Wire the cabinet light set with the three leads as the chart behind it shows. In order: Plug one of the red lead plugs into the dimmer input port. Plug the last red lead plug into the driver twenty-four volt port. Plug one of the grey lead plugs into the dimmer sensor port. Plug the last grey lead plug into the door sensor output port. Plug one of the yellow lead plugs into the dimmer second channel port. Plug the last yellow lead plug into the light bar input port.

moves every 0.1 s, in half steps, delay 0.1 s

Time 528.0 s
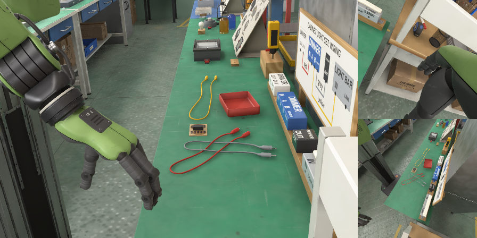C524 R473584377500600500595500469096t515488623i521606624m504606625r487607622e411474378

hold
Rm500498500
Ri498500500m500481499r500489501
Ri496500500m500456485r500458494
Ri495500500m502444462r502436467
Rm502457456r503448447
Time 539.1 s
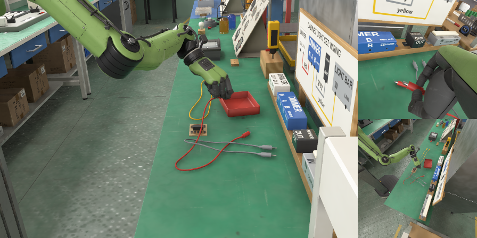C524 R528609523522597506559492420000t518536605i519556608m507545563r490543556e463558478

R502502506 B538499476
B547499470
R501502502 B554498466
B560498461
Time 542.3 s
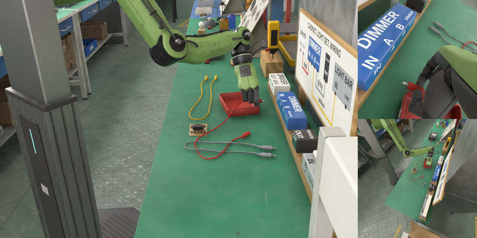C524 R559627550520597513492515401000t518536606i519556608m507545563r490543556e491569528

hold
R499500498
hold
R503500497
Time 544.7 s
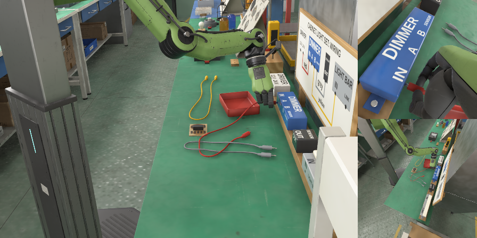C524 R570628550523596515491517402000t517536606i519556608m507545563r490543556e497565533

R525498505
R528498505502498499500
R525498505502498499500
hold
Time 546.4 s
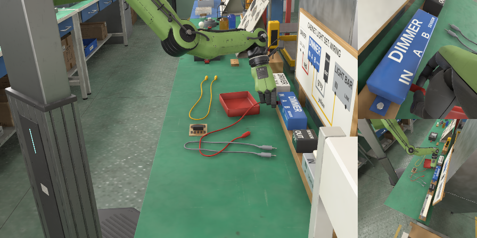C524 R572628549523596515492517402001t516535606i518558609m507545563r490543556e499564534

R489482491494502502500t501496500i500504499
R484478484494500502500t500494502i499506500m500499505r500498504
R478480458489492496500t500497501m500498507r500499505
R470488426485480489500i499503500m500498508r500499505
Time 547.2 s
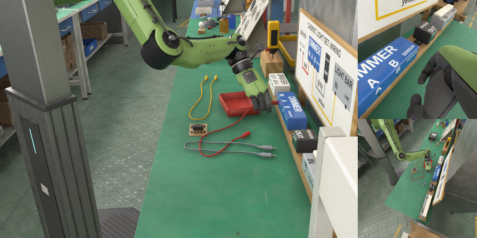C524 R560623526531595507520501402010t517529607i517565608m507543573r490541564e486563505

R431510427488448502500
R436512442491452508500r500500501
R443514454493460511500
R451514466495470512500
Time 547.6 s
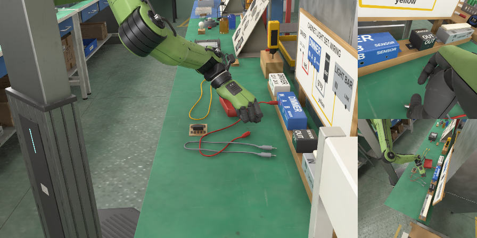C524 R546624511526596511556494417010t517529607i517565608m507543574r490540566e478546479

R462510477496480511500
R473506483498486507500
R485504492498492504500
hold
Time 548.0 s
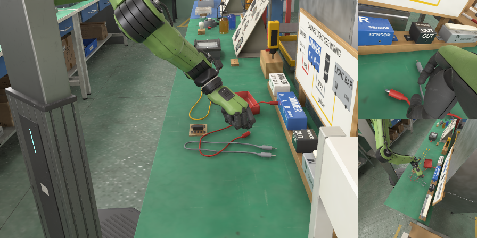C524 R539626507518598512568496426010t517529607i517565608m507543574r490540566e478536472

R497502500
hold
R500502500
R509510508
R520520517503500500500
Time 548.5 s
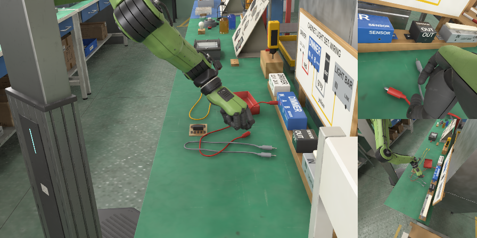C524 R538626506518598511568496427010t517529607i517565608m507543574r490540566e477536472

R524532522504500502500
R519536520503500503500
R512532514503500503500
R502524506504500502500t500504500i500496500
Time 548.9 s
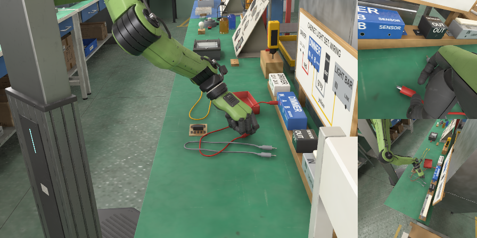C524 R542633510516598513568499426010t517529607i517565608m507543574r490540566e474546478

R501514502t501505500i501495500
R500508500t500505500i500495500
R500504500500500500500i501495500
Ri501495500
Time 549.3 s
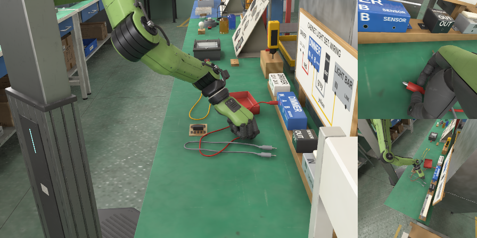C524 R543637511515598515568501426004t518533607i518561608m507543574r490540566e473549480

Rt500501500i501495500
Rt501504496i501494496m500500499r500500499
Rt502512492i502488492m500500497r500500497
Rt502518488i503484487
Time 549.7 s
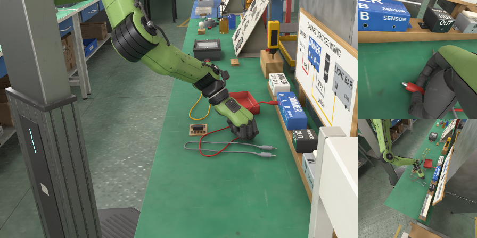C524 R543637511515598515568501426001t517534607i519557608m507543574r490540566e473549480

Rt502517491i503485490m500500497r500500497
Rt502518490i504483489m500500497r500500497
R501496502i503482489m500500497
R500478503494496499500m500500497r500500497
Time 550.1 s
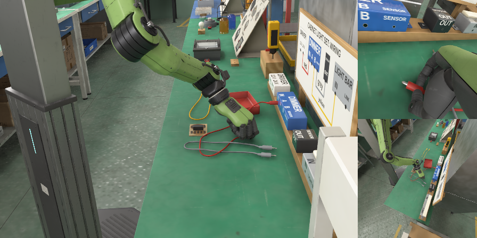C524 R543637511515598515568501426000t518536605i519556607m507543570r490541562e473549480

R502460509493492498500m500500497r500501497
R502452537499502496500
R505452569509516492500m500500497r500501497
R507460593518528493500
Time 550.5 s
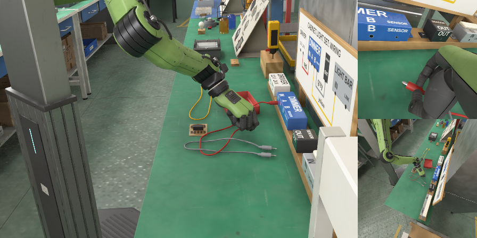C524 R543630514516598513569498428000t518536606i519556608m507544566r490541559e475546478

R509468604523534494500
R514474608527538495500m500501498r500501499
R520478605527542498500
R529490603527544504500
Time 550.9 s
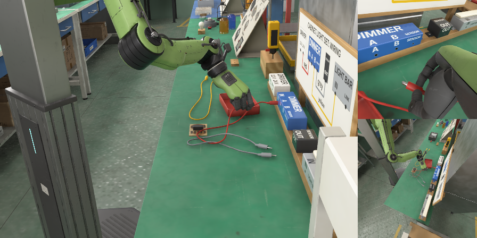C524 R546622536526594524549508413000t518536606i519556608m507544564r490542556e475559491

R535502604526546507500
R534512607523544512500
R532516607520538515500
R526512603517530517500
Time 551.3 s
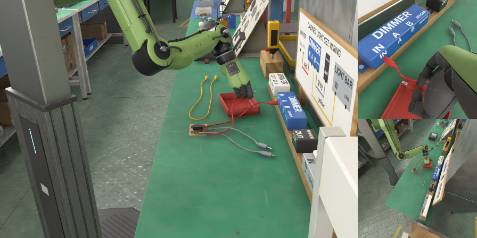C524 R553622559530590531517527405000t518536606i519556608m507545563r490543556e480571517

R521508594513524515500
R523512572510516512500
R528520549506510508500
R528522524
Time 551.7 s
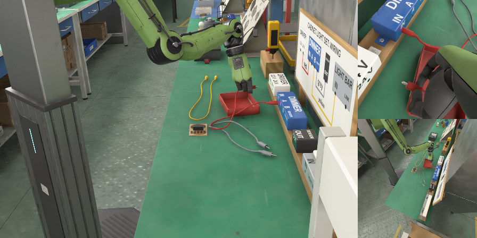C524 R558625579526590535496538407000t518536606i519556608m507545563r490543556e488571541

R522520508
R512512498500500500500
R504502499
hold
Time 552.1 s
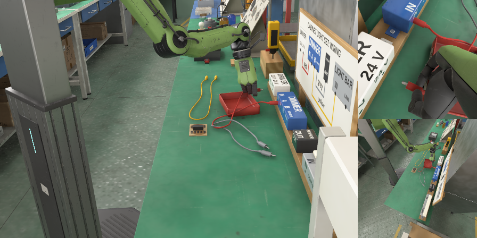C524 R563629582525590536493539408000t518536606i519556608m507545563r490543556e492569546

hold
R514500498497502505500
R527498498493502514500
R530494501492500515500
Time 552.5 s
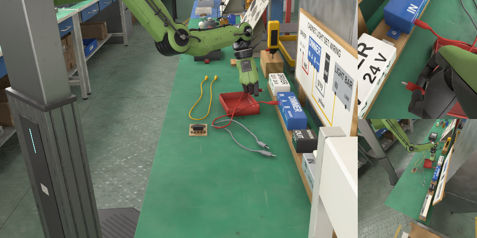C524 R565629582523591535492537408000t518536606i519556608m507545563r490543556e494568548

R523494499493500514500
R514496498496502508500
R510496497
R507498496
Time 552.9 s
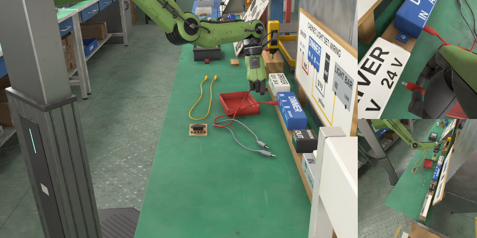C524 R569628582516594531488533406000t518536606i519556608m507545563r490543556e501562554

R509500498
R507500499
R507500499
R507500499i504482487m500501500
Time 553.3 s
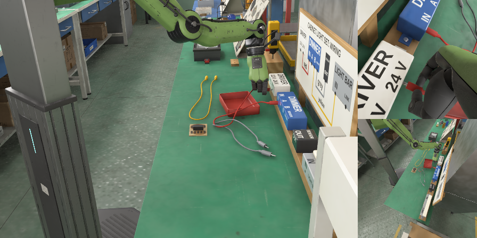C524 R571628581516594531488533406000t518536606i519556608m507545563r490543556e503560555

R506498501
R504500499
hold
hold
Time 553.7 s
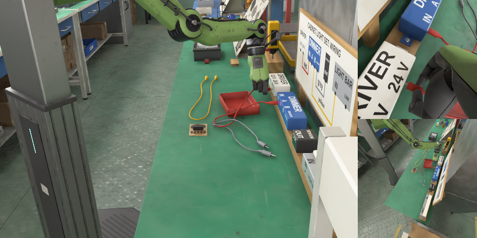C524 R572628581516594531488533406000t518536606i519556608m507545563r490543556e503559556

R511500501500500500500
R520500502
R525500502503500500500
R528498503
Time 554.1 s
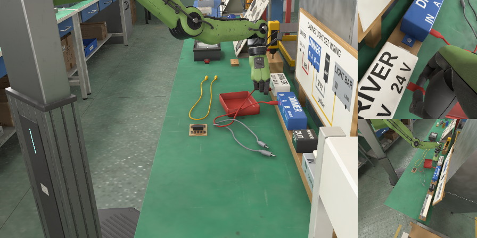C524 R573628581515594532488533407000t517536605i519556608m507545563r490543556e505558557

R525498502
R517498504
hold
hold
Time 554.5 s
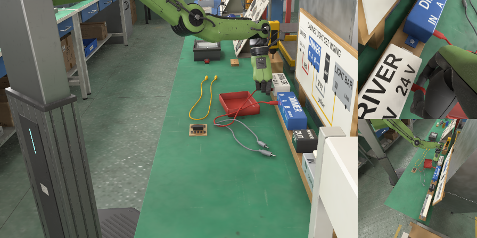C524 R574628581515594532488534407000t516536605i518556608m507545563r490543556e506556558

R506496501
R497496500499498498500
R496498498
R500498500
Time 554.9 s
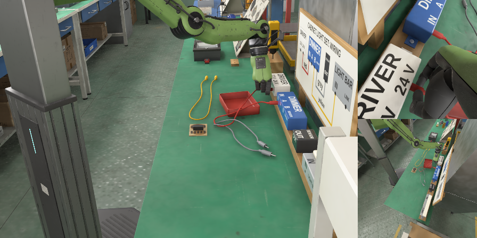C524 R574628581516593532489534407000t517536606i519556608m507545563r490543556e505558557

R510498499
R518498500t502514492i503486491
R513498500t501505498i501495498
R503496500t501499500i500501500
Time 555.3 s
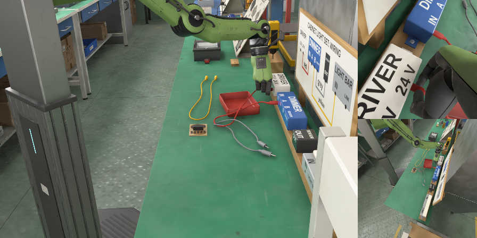C524 R574628581515594532488534407000t516536605i518557608m507545563r490543556e506556558

R499492498498502501500t501497501i500502500
R496488495497502505500t501496500i500503499
R491478495495504507500t500495500i499503499
R489466493494504508500t500495501i499507500m500499505r500498504
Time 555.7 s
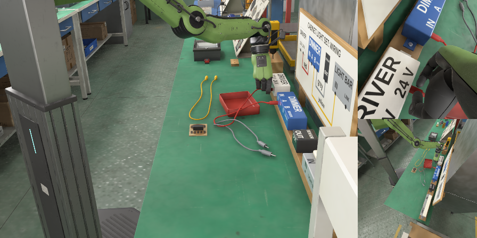C524 R574626580514594530487532406005t517533606i518559608m507545563r490543556e506557557

R495440494494500502500t500497500i499505500m500498507r500499505
R501414494496496495500t501499500m500498507r500500506
R499404496498490486500m499500506r500499506
R499406498503486479500m499500505
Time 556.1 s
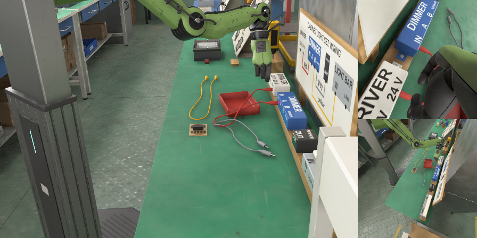C524 R573611579515595527488529405010t517529606i517565608m507543570r490542562e506558554

R494420499504486476500r500499503
R494436499505486478500m500500502
R494454499504488483500r500500501
R493468501501492489500
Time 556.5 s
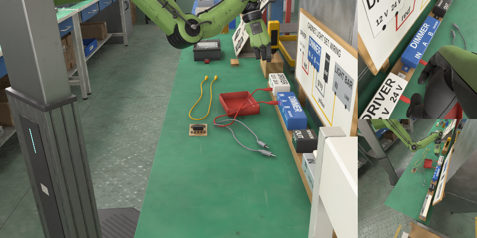C524 R573595579527591532503532405010t517530606i517565608m506543574r490540565e503562545

R496484501501496494500
hold
hold
hold
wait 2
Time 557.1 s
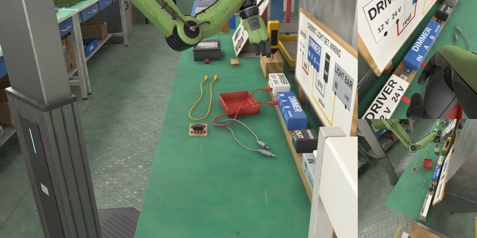C524 R572592579530590533506533406010t517530606i517565608m506543574r490540566e502562542

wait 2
B500500496
B500500483
B500500464
R500498497 B501500448
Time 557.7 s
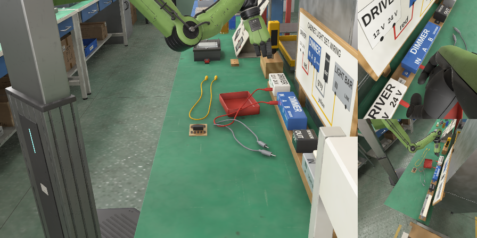C524 R573592574531590532503533406010t517529606i517565608m506543574r490540566e501562540

B500500440
B500500441
R498500501 B499500447
B499500460
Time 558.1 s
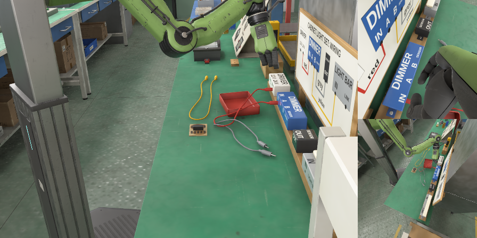C524 R573592544536590526487533406010t517530606i517565608m506543574r490540566e497562525

B499500477
R500500503
R501500504
hold
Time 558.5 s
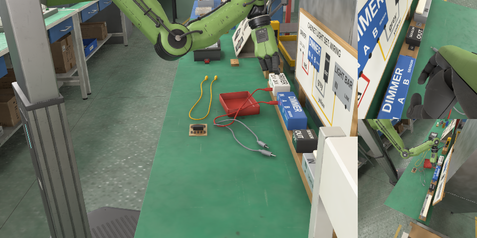C524 R571592534537589524481533408010t517530606i517565608m506543574r490540566e494562517

hold
hold
hold
hold
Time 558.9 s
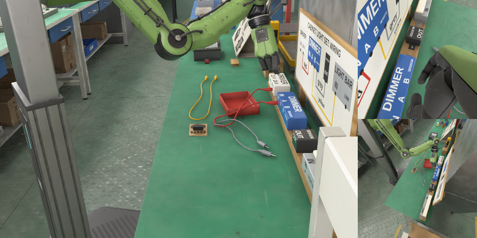C524 R571592535537590525481533407010t517530606i517565608m506543574r490540566e494562518

hold
R500504500
R500518500e500518500
R498534501e500536500
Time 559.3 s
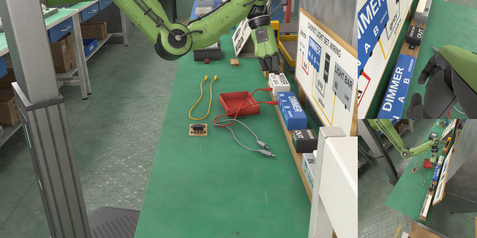C524 R572593535537589524482533407010t517530606i517565608m506543574r490540566e494562518

R498544501e500544500
R501542502e500542500
R501534502e501536502
R500518500e501522502
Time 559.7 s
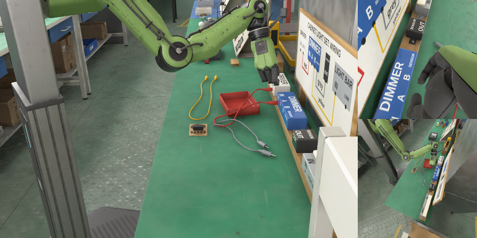C524 R571602535537590525481533407010t517530606i517565608m506543574r490540566e494571518

hold
hold
hold
hold
R484508490497506497500
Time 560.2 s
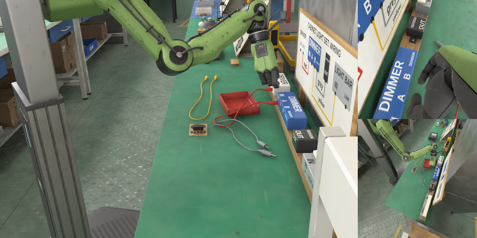C524 R571603535537590524481533407010t517530606i517565608m506543574r490540566e494574518

R468518474496512495500
R457534452493526495500
R459548435492538496500
R476558424491550505500
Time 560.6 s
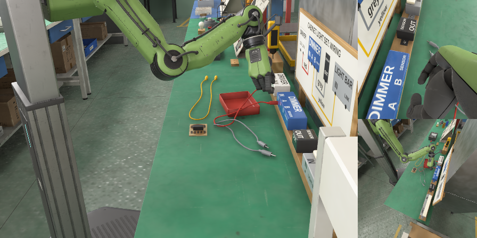C524 R566607529542589518473531409010t518529606i517565608m506543574r490540566e489576513

R497560422490558513500
R505556428490558519500
R503548438491556523500
R492536450492552525500
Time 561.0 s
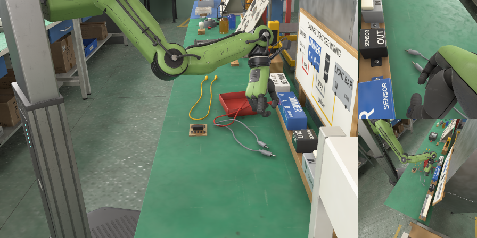C524 R564620512537593495437521425010t518529606i517565608m506543574r490540566e492574512

R482528463493548526500
R474520475493544526500
R466512487496538527500
R461504496498532525500
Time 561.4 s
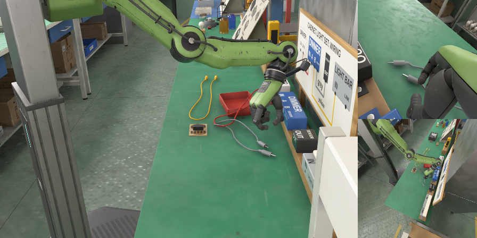C524 R560627503514597480412503453010t518529606i517565608m506543574r490540566e505564520

R463498502498526523500
R468496506498520517500
R474496506500512513500
R483496504499506508500
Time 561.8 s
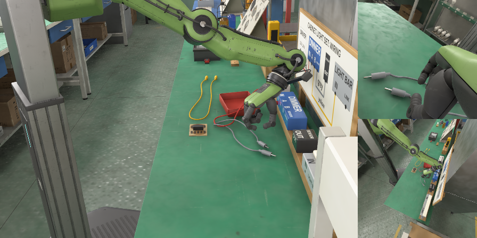C524 R552627503494597478405488472010t518529606i517565608m506543574r490540566e513554525

hold
hold
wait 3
R499500498
hold
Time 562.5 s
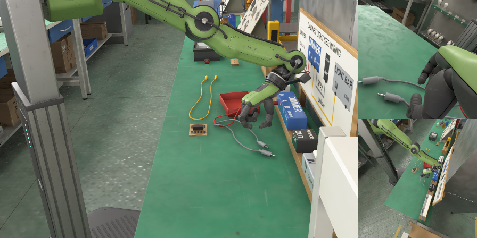C524 R549626503489597478405484475010t518529606i517565608m506543574r490540566e514553526

hold
R500502500
R505508493502494496500
R510512484501488492500
R510516478498482488500
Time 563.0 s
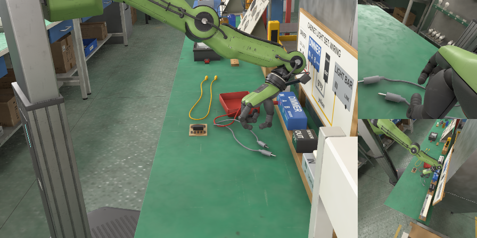C524 R550627502491597478405485473010t518529606i517565608m506543574r490540566e514554525

R509518477497478487500
R506522482500478487500
R504526489501482489500
R501526494501490492500
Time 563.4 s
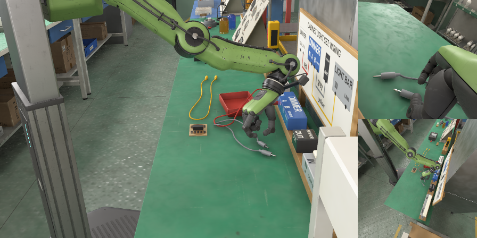C524 R552631498503597476409493459010t518529606i517565608m506543574r490540566e506563520

R499524498t500504501i501495500
R500518500500500497500
R501510502t500504500i501495500
R501504502502500499500i500495500
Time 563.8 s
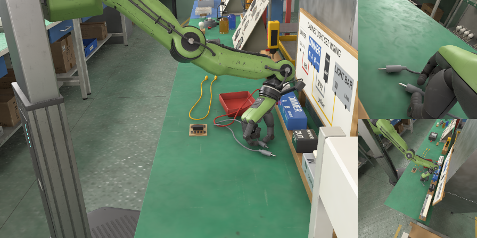C524 R552636497508597477411497455006t518532607i518562608m506543574r490540566e504565519

Rt500502500i500495500
Ri500495500
Rt500501499i501497498
Rt501509494i502490493m500500498r500500498
